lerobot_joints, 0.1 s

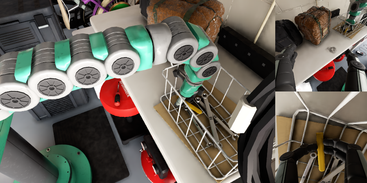R joints -14 27 6 2 6 30 -28, 820 -82 781, -4 13 -99, 85 53 4, 12, tips 0 -17 130, 12 12 132, -12 13 131. L joints 37 -1 25 35 -4 4 18, 538 328 1070, 78 -26 -57, -40 -91 -13, 126, tips 0 75 145, 12 -74 147, -12 -74 147. Camera 571 -488 1385, 10 64 -76, 97 -22 -5
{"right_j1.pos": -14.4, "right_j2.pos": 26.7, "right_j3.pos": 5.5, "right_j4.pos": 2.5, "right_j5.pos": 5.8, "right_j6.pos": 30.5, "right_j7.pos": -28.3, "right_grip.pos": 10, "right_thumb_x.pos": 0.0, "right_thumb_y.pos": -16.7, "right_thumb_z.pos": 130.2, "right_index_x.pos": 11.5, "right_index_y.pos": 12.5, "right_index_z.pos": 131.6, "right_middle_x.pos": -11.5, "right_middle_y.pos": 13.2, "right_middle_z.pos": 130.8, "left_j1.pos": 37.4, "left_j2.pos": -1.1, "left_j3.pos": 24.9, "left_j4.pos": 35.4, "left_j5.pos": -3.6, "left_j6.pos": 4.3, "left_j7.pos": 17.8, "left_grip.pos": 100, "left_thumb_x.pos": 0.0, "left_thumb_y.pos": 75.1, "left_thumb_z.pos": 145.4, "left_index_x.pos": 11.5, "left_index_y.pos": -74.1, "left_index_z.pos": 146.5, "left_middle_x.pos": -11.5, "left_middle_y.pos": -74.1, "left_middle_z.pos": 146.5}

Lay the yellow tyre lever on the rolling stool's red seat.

{"right_j1.pos": -14.4, "right_j2.pos": 26.8, "right_j3.pos": 5.5, "right_j4.pos": 2.5, "right_j5.pos": 5.9, "right_j6.pos": 30.5, "right_j7.pos": -28.3, "right_grip.pos": 0, "right_thumb_x.pos": 0.0, "right_thumb_y.pos": -14.6, "right_thumb_z.pos": 128.0, "right_index_x.pos": 11.5, "right_index_y.pos": 9.7, "right_index_z.pos": 129.3, "right_middle_x.pos": -11.5, "right_middle_y.pos": 11.6, "right_middle_z.pos": 129.6, "left_j1.pos": 37.4, "left_j2.pos": -1.1, "left_j3.pos": 24.9, "left_j4.pos": 35.4, "left_j5.pos": -3.6, "left_j6.pos": 4.3, "left_j7.pos": 17.8, "left_grip.pos": 100, "left_thumb_x.pos": 0.0, "left_thumb_y.pos": 75.1, "left_thumb_z.pos": 145.4, "left_index_x.pos": 11.5, "left_index_y.pos": -74.1, "left_index_z.pos": 146.5, "left_middle_x.pos": -11.5, "left_middle_y.pos": -74.1, "left_middle_z.pos": 146.5}
